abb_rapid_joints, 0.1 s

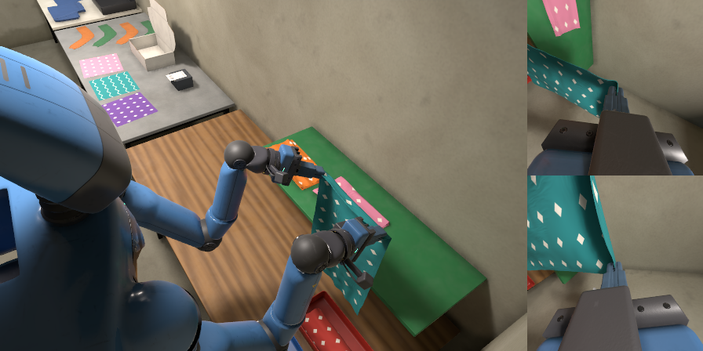R joints -5 32 139 -3 -103 -89, 594 -185 645, 93 2 -37, 37 1 93, 2. L joints -14 32 135 11 -96 97, 592 44 645, 85 -41 -33, 37 1 93, 2. Torso joints 844. Base. Camera 99 -478 1348, 37 59 -72, 86 -51 2
T_ROB_R: MoveAbsJ [-4.8,31.8,139.4,-3.4,-102.8,-89.5], vmax, fine, tool0;
T_ROB_R: g_MoveTo 1.9;
T_ROB_L: MoveAbsJ [-14.2,31.9,134.9,10.7,-96.4,97.0], vmax, fine, tool0;
T_ROB_L: g_MoveTo 1.9;
Set_torso [844.0];
Set_base [0.0,0.0,0.0];

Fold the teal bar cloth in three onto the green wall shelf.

T_ROB_R: MoveAbsJ [0.1,36.8,137.4,1.3,-103.2,-90.3], vmax, fine, tool0;
T_ROB_R: g_MoveTo 0.0;
T_ROB_L: MoveAbsJ [-18.0,37.1,131.6,6.8,-95.9,97.0], vmax, fine, tool0;
T_ROB_L: g_MoveTo 0.5;
Set_base [0.0,0.1,0.0];
